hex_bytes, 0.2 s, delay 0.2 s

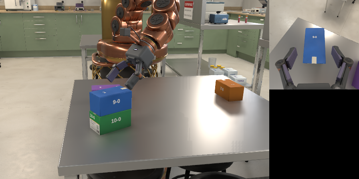R -46 238 795, -58 67 -47, -63 0 78, 85. Camera 376, 0 31 95, 100 -1 0

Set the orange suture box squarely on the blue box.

6467856918EF7E97301C2
